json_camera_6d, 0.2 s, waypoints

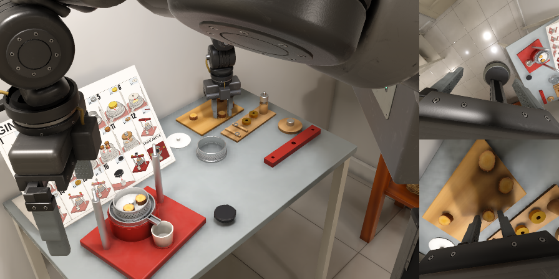R 41 -87 1558, 3 79 61, 97 -16 17, 37. L -158 75 551, 3 79 61, 1 -61 79, 110. Base. Camera 909, -2 -79 -61
{"right": {"position": [0.041, -0.087, 1.558], "rotation": [-0.227, -0.588, 0.776, 0.974, -0.158, 0.165], "gripper": 0.037}, "left": {"position": [-0.158, 0.075, 0.551], "rotation": [-1.000, 0.014, 0.024, 0.010, -0.610, 0.792], "gripper": 0.110}, "base": [0.000, 0.000, 0.000]}

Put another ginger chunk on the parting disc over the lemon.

{"right": {"position": [0.041, -0.087, 1.559], "rotation": [-0.228, -0.589, 0.775, 0.973, -0.157, 0.166], "gripper": 0.037}, "left": {"position": [-0.158, 0.075, 0.550], "rotation": [-1.000, 0.014, 0.023, 0.010, -0.610, 0.792], "gripper": 0.110}, "base": [0.000, 0.000, 0.000]}
